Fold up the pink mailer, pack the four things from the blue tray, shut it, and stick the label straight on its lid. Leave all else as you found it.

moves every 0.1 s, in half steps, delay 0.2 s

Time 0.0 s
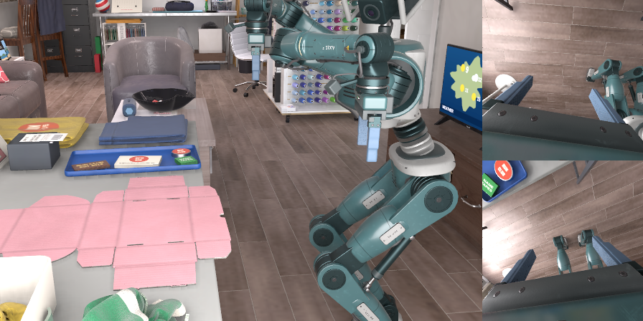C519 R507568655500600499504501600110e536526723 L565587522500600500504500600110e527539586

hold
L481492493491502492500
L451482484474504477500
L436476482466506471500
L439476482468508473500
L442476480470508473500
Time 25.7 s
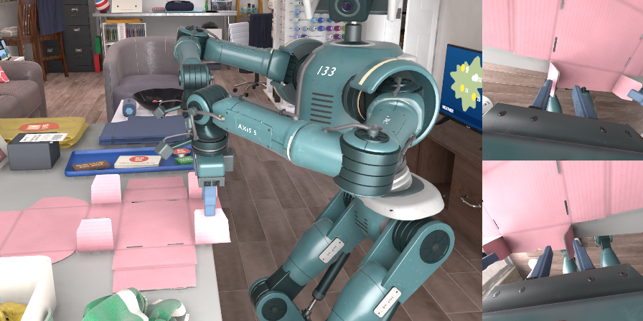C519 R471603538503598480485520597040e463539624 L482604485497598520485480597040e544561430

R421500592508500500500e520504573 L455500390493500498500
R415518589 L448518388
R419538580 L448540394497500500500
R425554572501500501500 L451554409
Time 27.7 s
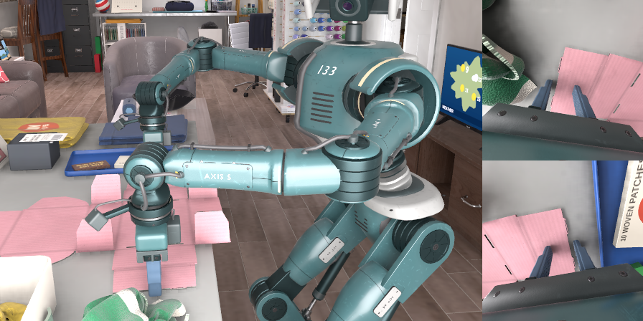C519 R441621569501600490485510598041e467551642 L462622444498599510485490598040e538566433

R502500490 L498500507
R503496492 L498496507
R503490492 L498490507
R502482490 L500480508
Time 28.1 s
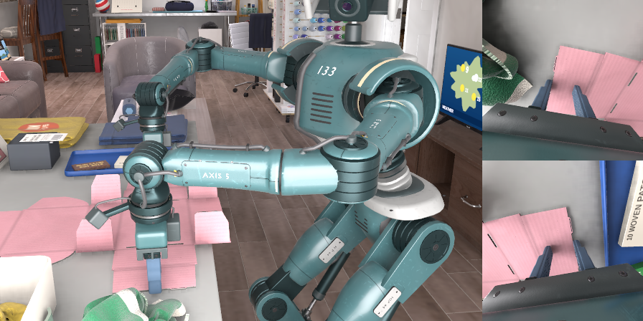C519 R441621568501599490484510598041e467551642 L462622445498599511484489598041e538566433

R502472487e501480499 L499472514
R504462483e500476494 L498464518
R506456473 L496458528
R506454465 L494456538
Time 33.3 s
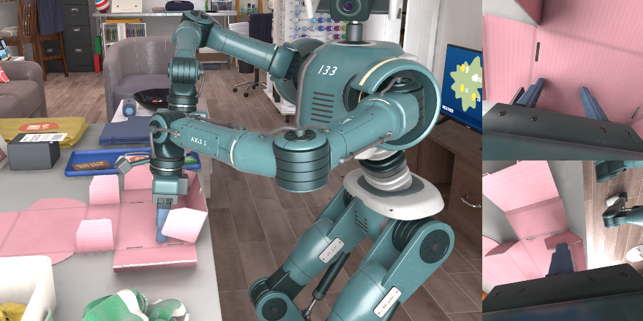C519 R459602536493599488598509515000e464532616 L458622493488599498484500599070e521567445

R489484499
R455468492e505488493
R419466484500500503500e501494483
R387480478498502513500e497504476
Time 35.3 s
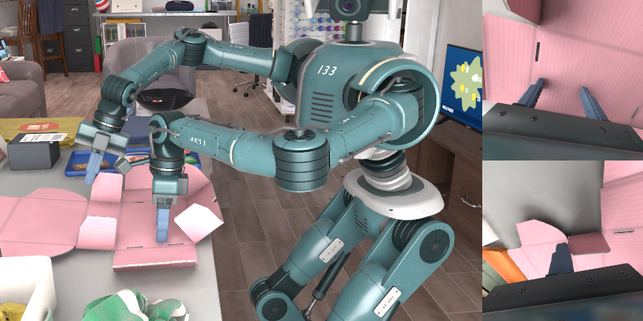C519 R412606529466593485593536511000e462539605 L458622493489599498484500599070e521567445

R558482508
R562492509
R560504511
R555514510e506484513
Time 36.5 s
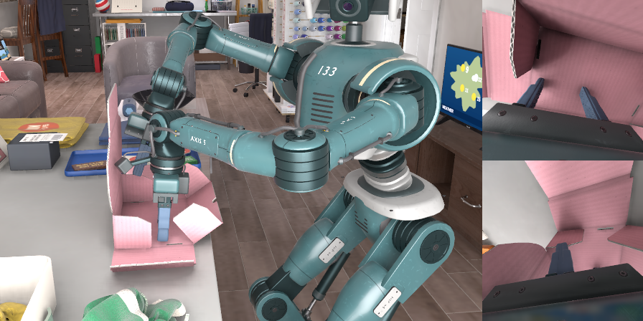C519 R437604533465592484592537511000e465532613 L458618493490599499486500599070e522563444

L540418494503574500500
L547442490500584497500
L546464483499586496500
L544488474495588494500
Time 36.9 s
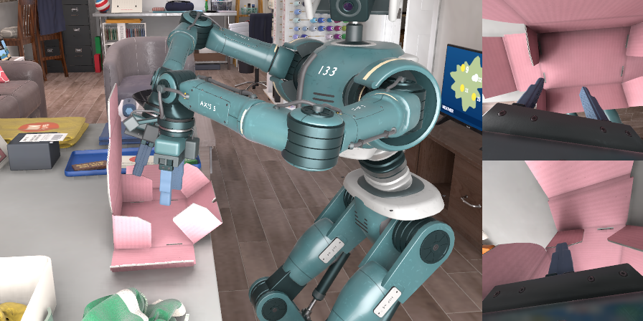C519 R437604533465592483592537511000e465531613 L466598492490599505530499595070e528555439

L543508470492588494500
L542516468490586495500
L539514468490582495500
L528512475492562497500
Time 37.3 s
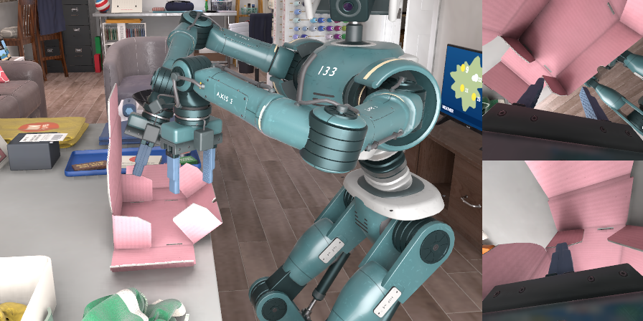C519 R437604533465592483592537511000e465531613 L477596486497600505583500556070e535556435

L518510481495542497500
L508506491499522499500
hold
hold
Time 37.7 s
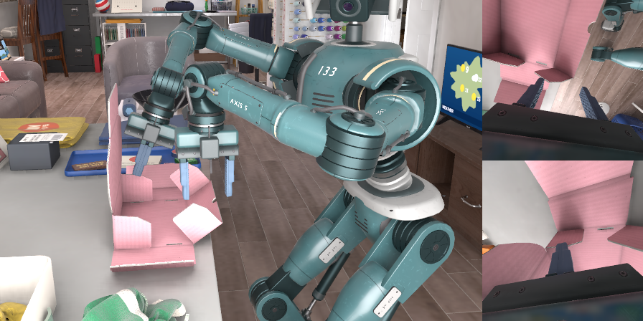C519 R437604533465592483592537511000e465531613 L482598481500600500598500519070e538557433

hold
hold
L496502498499500499500
L494504500
L493504501
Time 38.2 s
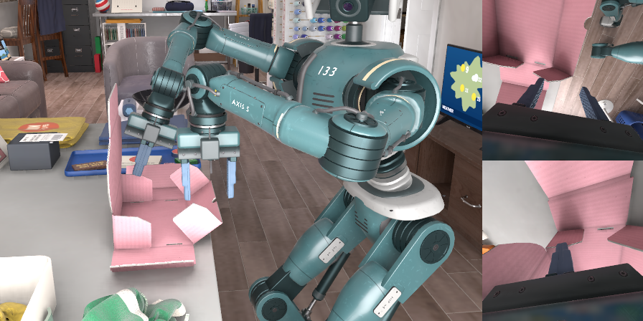C519 R437604533465592483592537511000e465531613 L483598481500600500599500516070e538557433

hold
hold
hold
L476518497
L456534496
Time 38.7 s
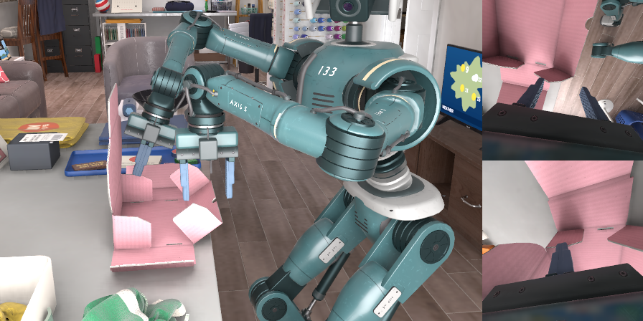C519 R437604533465592483592537511000e465531613 L482598481500600500599500516070e538557433

L455532497e477504513
L461520495
L455506492
L450498491
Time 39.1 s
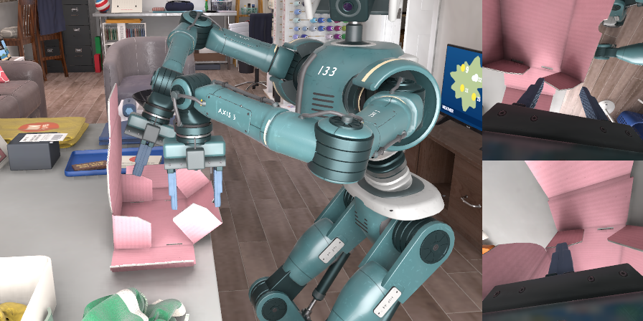C519 R437604533465592483592537511000e465531613 L475603481500600500599500516070e533559436

L444500491
L444508491
L450514491501498501500
L456520493
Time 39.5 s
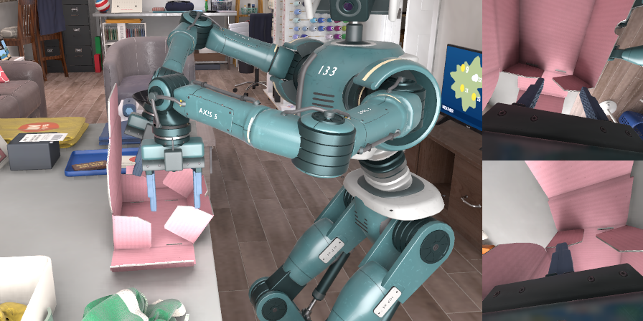C519 R437604533465592483592537511000e465531613 L466603479501600500599499516070e528558439

L469524495
R496522504 L479526497
R498506504503500497500 L490528501
R504484507504494496500 L497530503
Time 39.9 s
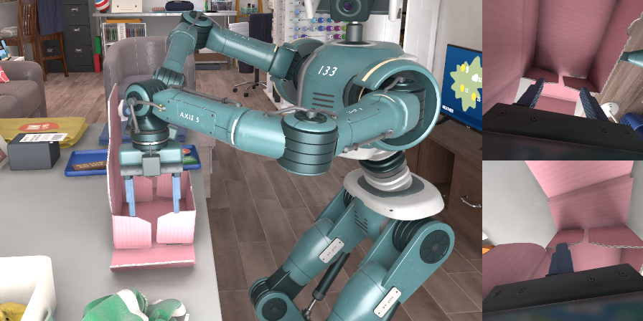C519 R437604533465592483592537511000e465531613 L457605478500600500599500517070e523559443

R515458511506478495500
R526442514510460494500
R536452519515440492500
R540468526516426491500
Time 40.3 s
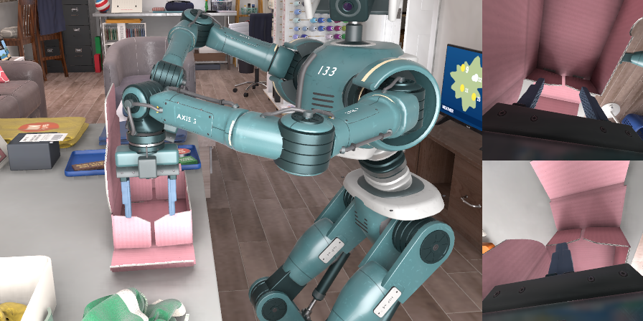C519 R440597535470594483591534523000e466528617 L455605478499600500599501517069e522559444

R526486541512420492500
R505500557504418496500
R487512573499416501500e512538591
R477518582493416504500e520544597
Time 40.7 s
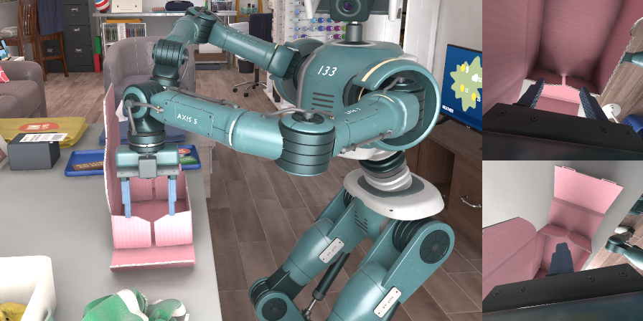C519 R446591541483597481571526566000e467530625 L455605478498600500599502517069e522559444

R471524588490418504500e526552595
R471526588487422503500
R474534588487438503500
R478542584486458502500
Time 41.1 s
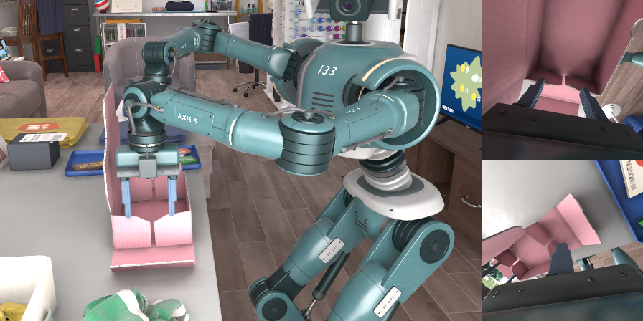C519 R442595562498595468511532594000e472543650 L455605478498600499599502517069e522559444

R483538566487478501500
R489530545492492500500
R495518521496498498500
hold
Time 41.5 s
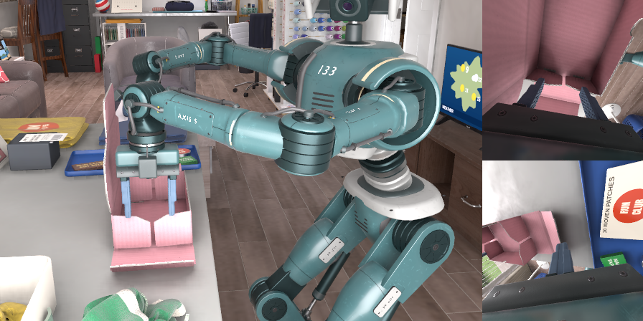C519 R438603578507591459485541590000e479551661 L455605478498600499599502517069e522559444

hold
hold
hold
hold
R495502497
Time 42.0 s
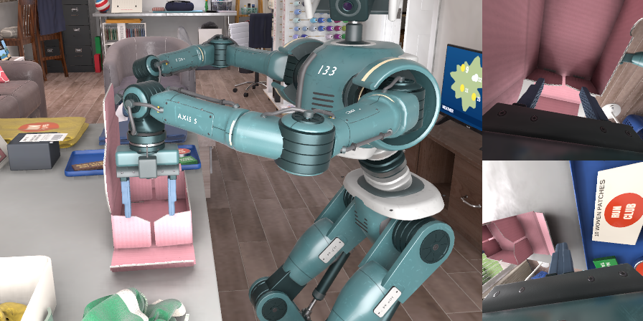C519 R438604580507591458485542589000e480551662 L455605478498600500599502517069e522559444

hold
R497504497500500500500
hold
hold
R504528486500502500500
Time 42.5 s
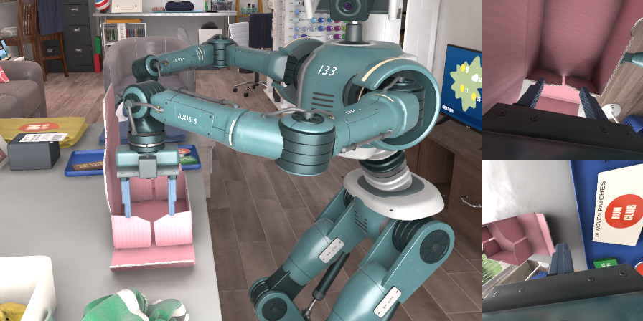C519 R438604580507591458485542589000e479551662 L455605478498600500599502517069e522559444

R509554471e487508485
R508560464e483510481
R507552459e478508472
R509536447
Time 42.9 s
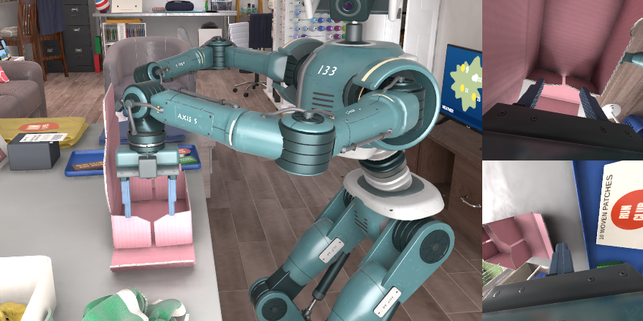C519 R439612576507591458486542589000e477553659 L455605478498600499599502517069e522559444

R508518434
R508508434
R512510438500500497512 L503530503502502496500
R507500456496500498500
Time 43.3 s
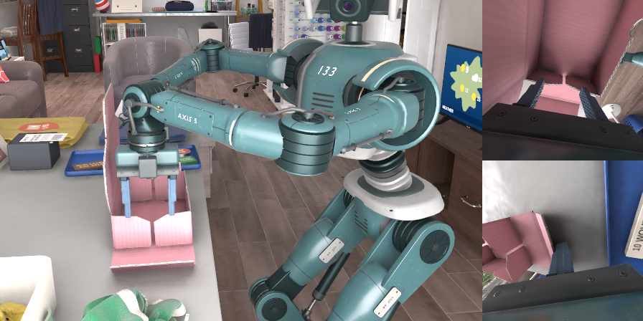C519 R440617566506591458486542589000e473553653 L455605478498600499599502517069e522559444

R500472482489500499523
R498460483482500498500
R500458473480500496522
R502460463479500497500
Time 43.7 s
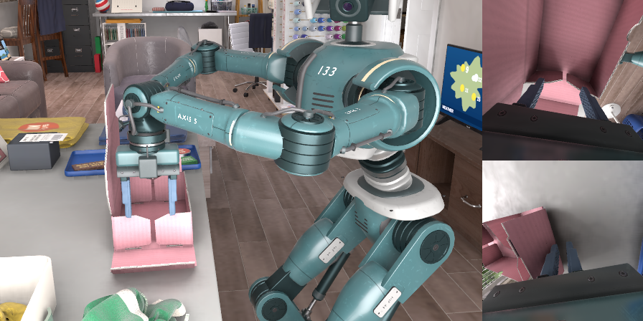C519 R442615558507589455486546588020e470554649 L455605478499600499599501517070e522560444

R504466456478502496521
R504476448478502496500
R506480441479500497500e490506482
R508482437485500498500e485498471
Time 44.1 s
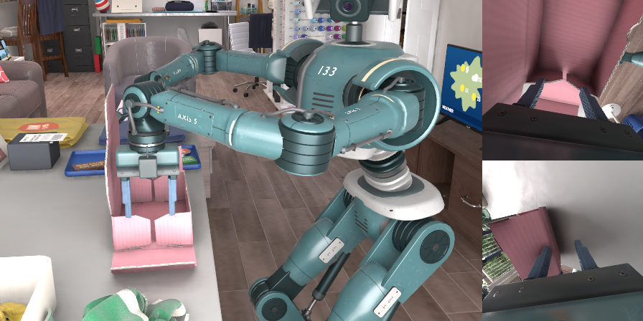C519 R444606549510579440488561578055e470555649 L455605478499600500599502517069e522560444

R508486437490500498500e482500465
R505494445e482500462
R504500456501500499500e484492461
R503508470521500503500
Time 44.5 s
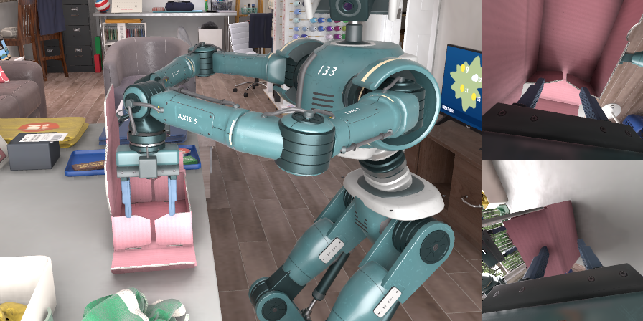C519 R445602537511573432488569572056e467555643 L455605478498600500599502517069e522559444

R501514480539500508497
R498518489550504517500
R493520495555508526494
R492522500553510536500
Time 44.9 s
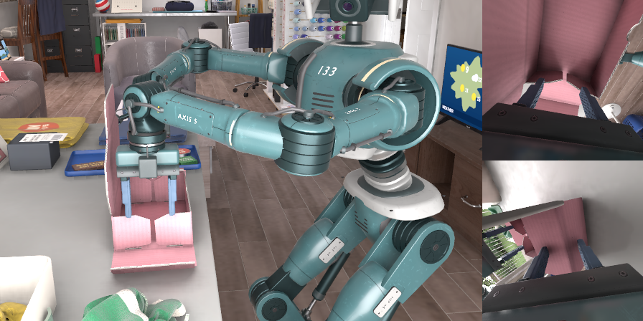C519 R447603530507585447486553583053e463546628 L455605478498600500599502517069e522560444

R489528502551510543492e510432403
R487534506543508545500
R487538509531504544494
R488538508522502540500
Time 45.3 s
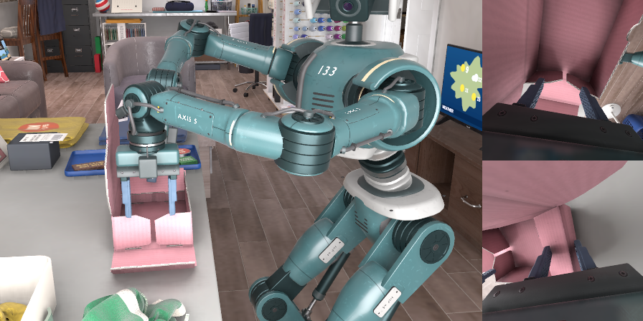C519 R445607529478596483484513598041e464532607 L455605478499600500599501517070e522559444

R488534508514500533493
R489520512510500526500
R490514519510500518490
R492506524512500511491
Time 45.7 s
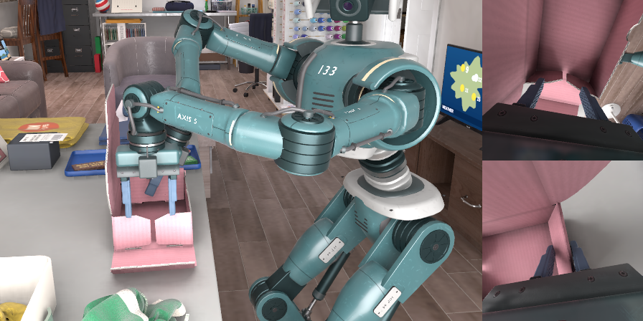C519 R444614530451587497484495599029e466529597 L455605478499600500599501517069e522559444

R491498526512502505490
R492496524510502502490
R495498518506502500489
R493502517
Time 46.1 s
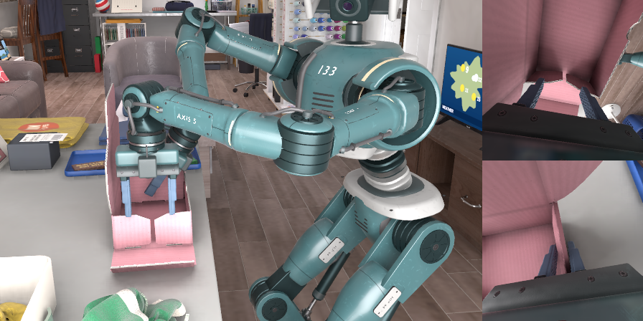C519 R443613533445583501484488598016e467528597 L455605479499600500599501516069e522559444

hold
hold
R495506512508504500496
hold
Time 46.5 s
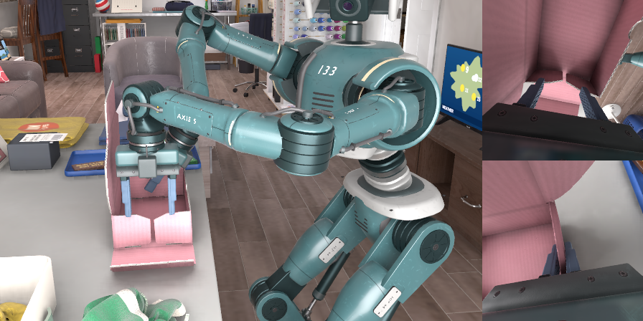C519 R443613534445583499483490598011e467527598 L455605479499600501599501516069e522559444

R495506512508504500505
R495506512510504502510
R494514514
R496524504507502499500
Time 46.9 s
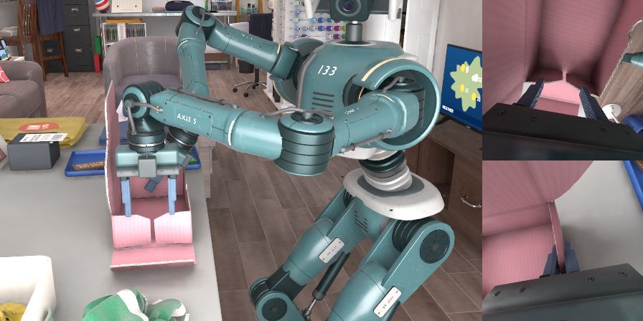C519 R443613535444583500484490598017e467528598 L455605479499600501599501516069e522559444

R496530504
R497530505
R498534507
R498542507
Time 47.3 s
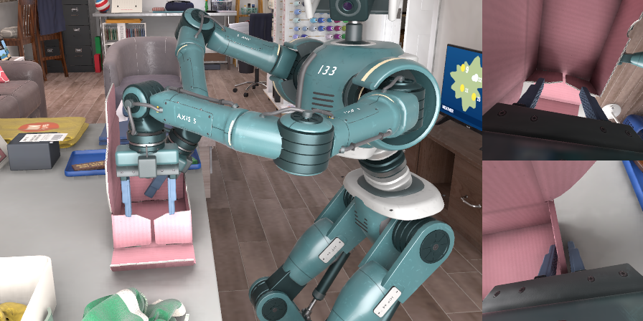C519 R442616535444583502484487598021e467530596 L455605479499600501599501516069e522560444

R497546508
R497548508
R495548507
R494544508
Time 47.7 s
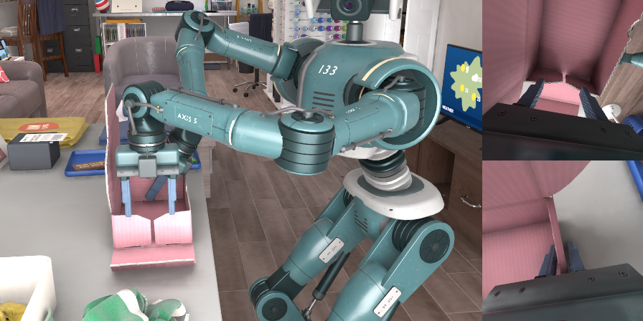C519 R443618535446584502484487598021e466531596 L455605479498600501599501516069e522560444

L509514492499500499500
R494542505 L516496491497500503460
R493532501 L525472492500488506460
R495516494 L526448493505470509460
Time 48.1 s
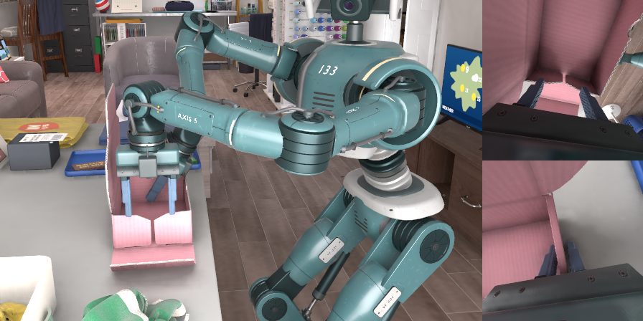C519 R443618535447585503484487598021e466531596 L456605478498600500599502517069e523559443

R493510493 L525444489511448503460e533476476
L524460484517430498460e530484479
R496514496 L517478471519422494460e532496479
L511494452522420489500e531502481
